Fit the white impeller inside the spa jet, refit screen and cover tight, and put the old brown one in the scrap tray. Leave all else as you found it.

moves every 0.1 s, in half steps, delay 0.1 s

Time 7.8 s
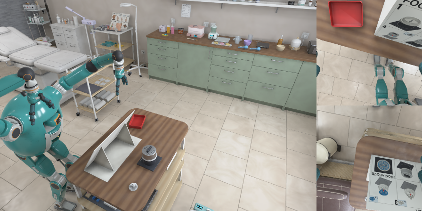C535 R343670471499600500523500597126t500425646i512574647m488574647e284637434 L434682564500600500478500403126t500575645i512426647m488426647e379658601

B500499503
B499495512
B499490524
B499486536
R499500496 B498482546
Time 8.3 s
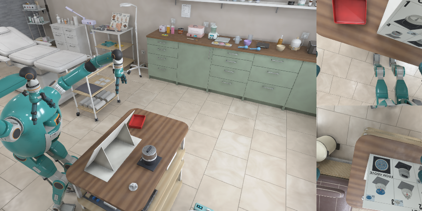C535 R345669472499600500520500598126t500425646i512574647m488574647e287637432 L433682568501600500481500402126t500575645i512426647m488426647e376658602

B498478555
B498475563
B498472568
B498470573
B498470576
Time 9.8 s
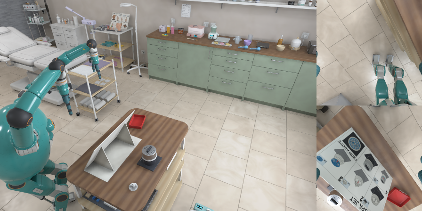C535 R372670490499600500452500588126t500425646i512574647m488574647e352637423 L378682620501600500548500413126t500575645i512426647m488426647e312658611

L498500501
hold
hold
hold
hold
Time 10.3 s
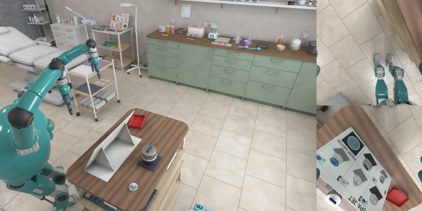C535 R372669491499600500452500588126t500425646i512574647m488574647e353637424 L377682621501600500549500413126t500575645i512426647m488426647e311658611

hold
hold
R505498497
R519494488505502497500
R538490478510504494500
R556486464514508493500e504518466
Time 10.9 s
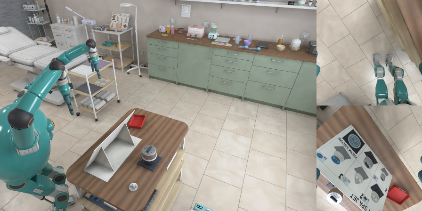C535 R375669489501600502453498588126t500425646i512574647m488574647e353637422 L377682621501600500549500413126t500575645i512426647m488426647e311658610

R573486449517510490500e506524456
R592488433517510488500e512536447
R603494417519512488500e516544442
R615506402520516486500e518556439
R622522389517516488500e525566438
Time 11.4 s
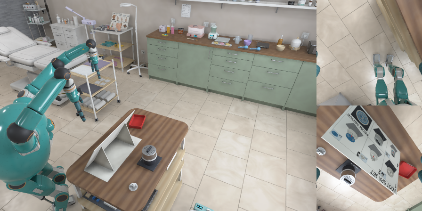C535 R396666475509598517460488591126t500425646i512574647m488574647e356646410 L377682621501600500549500413126t500575645i512426647m488426647e311658611

R625544379514516491500e530576443
R623568377510516492500e533584448
R620596380505514495500e541594458
R613618393500510498500
R603640411495506503500e549598485
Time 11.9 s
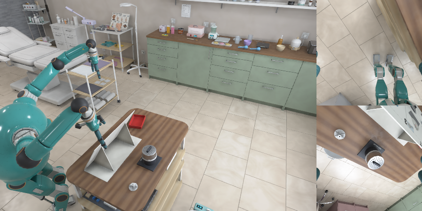C535 R430681443520594527472478594126t500425646i512574647m488574647e365668395 L377682621501600500549500413126t500575645i512426647m488426647e311658611

R592654431492502506500e551592500
R578660455488496507500e553592512
R566660474483492510500e552590524
R553652494481488510500e546578531
R541638510481484510500e544570539
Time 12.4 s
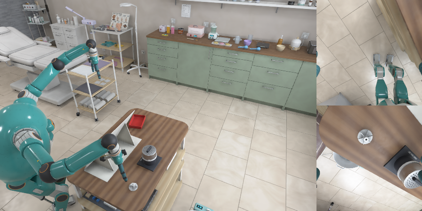C535 R454727426511598519472485595126t500425646i512574647m488574647e379694396 L377682621501600500549500413126t500575645i512426647m488426647e311658611

R530622519482482508500
R523608526482480508500
R517584524484482507500
R511564523487486503500
R508546518489488502500
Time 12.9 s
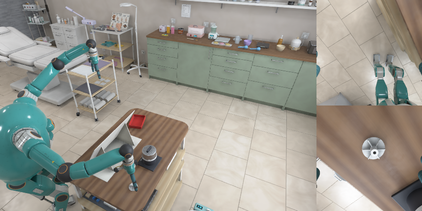C535 R461757432501600504456497590126t500425646i512574647m488574647e389710407 L377682621501600500549500413126t500575645i512426647m488426647e311658610

R505528513493492503500
hold
R500502500
R500500500
hold
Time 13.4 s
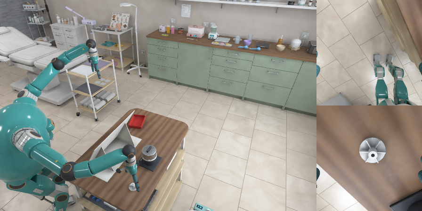C535 R462762434500600500452500588126t500425646i512574647m488574647e391713411 L377682621501600500549500413126t500575645i512426647m488426647e311658610

Rt500501500i500499500m500499500
R500502500t500509500i500491500m500491500
R498504500t500512500i500488500m500488500
R498506501t500511500i500489500m500489500
R498506501t500508499i500490499m500490499
R500506502t500507500i500489500m500489500
R500506502t500506500i500489500m500489500
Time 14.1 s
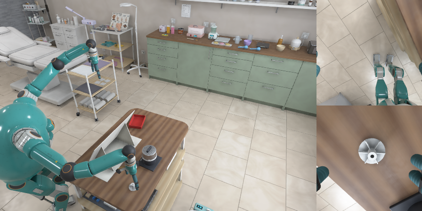C535 R461763434500600500452500588106t500437646i512561647m488561647e391713411 L377682621501600500549500413126t500575645i512426647m488426647e311658610

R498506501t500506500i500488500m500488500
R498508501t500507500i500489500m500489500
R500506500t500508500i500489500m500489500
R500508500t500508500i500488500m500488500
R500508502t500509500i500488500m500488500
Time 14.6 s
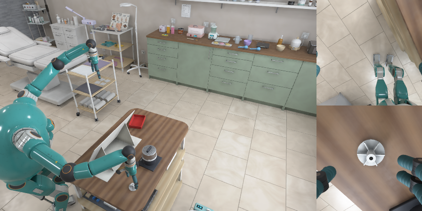C535 R461765435500600500452500588080t500447646i512544647m488544647e391714411 L377682621501600500549500413126t500575645i512426647m488426647e311658610

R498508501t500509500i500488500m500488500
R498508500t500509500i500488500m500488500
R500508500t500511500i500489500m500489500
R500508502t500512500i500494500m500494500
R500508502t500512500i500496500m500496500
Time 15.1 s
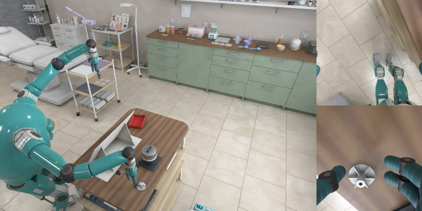C535 R461767435500600500452500588046t500462646i512525647m488525647e391715410 L377682621501600500549500413126t500575645i512426647m488426647e311658610

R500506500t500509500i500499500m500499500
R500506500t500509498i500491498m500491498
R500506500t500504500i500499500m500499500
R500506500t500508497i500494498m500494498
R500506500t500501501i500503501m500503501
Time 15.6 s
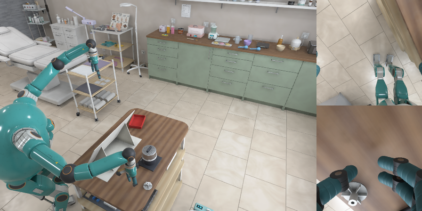C535 R460769435500600500452500588024t500477645i512518646m488518646e390716410 L377682621501600500549500413126t500575645i512426647m488426647e311658610

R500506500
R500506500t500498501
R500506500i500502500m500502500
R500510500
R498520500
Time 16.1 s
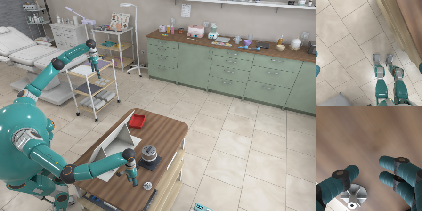C535 R461770435500600500452500588025t500478645i512521647m488521647e390716410 L377682621501600500549500413126t500575645i512426647m488426647e311658610

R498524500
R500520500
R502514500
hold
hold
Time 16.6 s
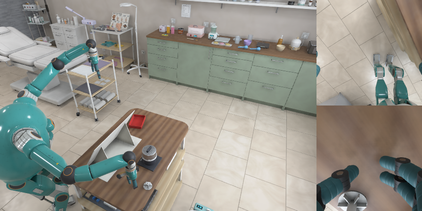C535 R460775435500600500452500588026t500478645i512521647m488521647e390719411 L377682621501600500549500413126t500575645i512426647m488426647e311658610

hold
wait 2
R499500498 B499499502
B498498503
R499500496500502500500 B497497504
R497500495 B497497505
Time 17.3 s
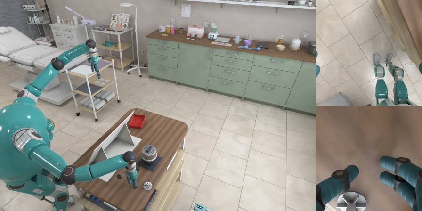C535 R460776435500600500452500588026t500478645i512521647m488521647e390719410 L376682621501600500549500413126t500575645i512426647m488426647e310658610

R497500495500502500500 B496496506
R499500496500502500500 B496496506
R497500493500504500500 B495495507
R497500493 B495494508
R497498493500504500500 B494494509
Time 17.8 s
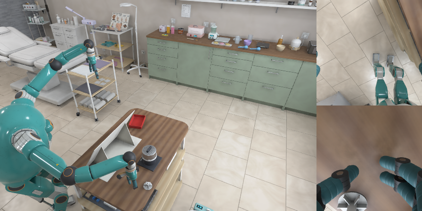C535 R460776435500600500452500588026t500478645i512521647m488521647e391718409 L372682620501600500551500414126t500575645i512426647m488426647e307658608

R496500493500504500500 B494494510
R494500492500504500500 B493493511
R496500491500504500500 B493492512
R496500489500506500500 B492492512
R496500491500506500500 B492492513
